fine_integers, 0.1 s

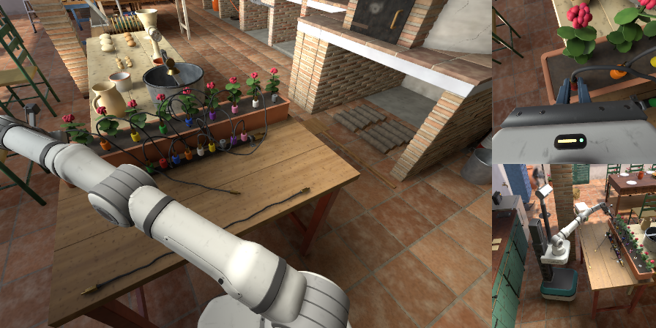R 689 585 959, 66 3 -75, 5 -100 0, 13. Base. Camera -1 129 1447, 69 -16 -71, -23 -97 0
68862,58534,95854,-29221,-661,-10974,1334,0,0,0

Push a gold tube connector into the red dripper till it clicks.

68893,58453,93765,-28982,-2473,-10390,16,-9,-1,-5
